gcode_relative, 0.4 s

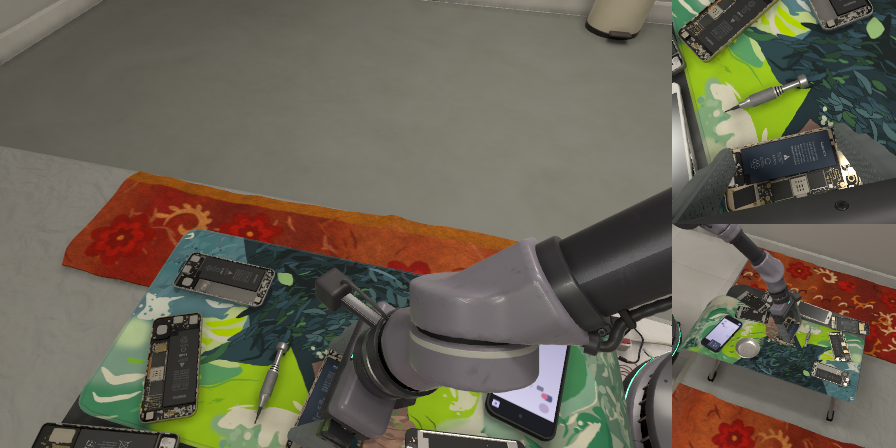R 393 570 453, 35 26 -90, 59 -81 -1, 102. Camera 232 648 941, 57 -34 -75, -51 -86 0

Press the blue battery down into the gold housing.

G91 G1 X-1.3 Y0.3 Z-5.2 A1.3 B-1.4 C0.1 S101.7
